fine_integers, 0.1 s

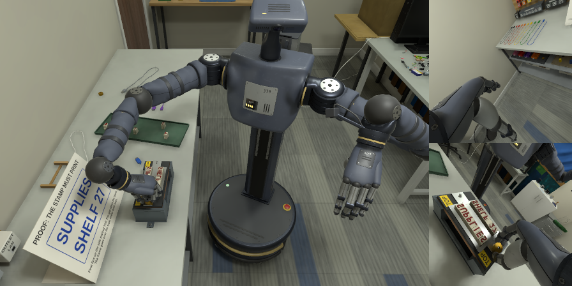R 585 -211 923, 1 -1 -100, -74 67 -2, 20, tips 15 29 124, 24 64 126, 7 64 125, -10 40 66, -21 39 60. L 461 339 1114, 0 0 -100, -100 0 0, 96, tips 15 12 123, 21 -106 124, 4 -106 125, -12 -107 122, -28 -104 102. Base. Camera 998 241 1690, -66 -32 -67, -44 90 0
58450,-21089,92326,-12744,28618,-250,1989,1487,2927,12447,2398,6395,12574,659,6436,12542,-956,4014,6602,-2102,3920,5974,46058,33906,111389,22207,-22205,5,9600,1510,1203,12308,2108,-10567,12423,402,-10620,12530,-1250,-10690,12154,-2809,-10438,10221,0,0,0

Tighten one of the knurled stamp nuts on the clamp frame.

58500,-21176,92311,-10977,29353,-259,358,1587,4127,12147,2298,5795,12374,559,5936,12342,-956,4014,6402,-2102,3920,5774,46052,33852,111412,22211,-22209,2,9600,1510,1203,12308,2108,-10567,12423,402,-10620,12530,-1250,-10690,12154,-2809,-10438,10221,4,3,4
